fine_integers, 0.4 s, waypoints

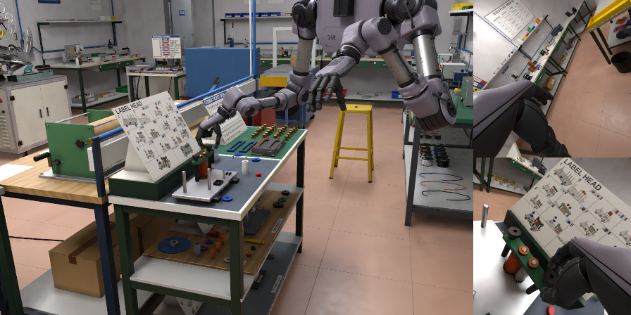R 391 -418 940, 2 -3 -100, 79 -61 3, 34, tips 15 23 124, 23 71 125, 5 71 125, -11 41 66, -27 37 59. L 438 231 1195, 13 16 -98, -99 11 -12, 96, tips 15 12 123, 26 -105 124, 5 -106 125, -16 -106 122, -40 -102 103. Base. Camera 1345 1000 1424, -58 -76 -30, -79 62 -2
39140,-41784,94025,27889,13658,47,3359,1527,2277,12398,2268,7138,12491,500,7134,12520,-1135,4050,6564,-2702,3744,5899,43784,23071,119547,-19707,21737,444,9600,1503,1198,12309,2592,-10543,12444,500,-10619,12530,-1612,-10635,12168,-3972,-10202,10318,0,0,0

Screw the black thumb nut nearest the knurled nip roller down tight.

39026,-41810,94083,19223,24557,366,3384,1514,2258,12398,2260,7146,12489,500,7099,12516,-1141,4053,6597,-2737,3760,5855,43813,23053,119559,-19699,21721,443,9600,1500,1196,12309,2592,-10542,12444,500,-10618,12530,-1612,-10635,12168,-3972,-10202,10318,-5,17,0
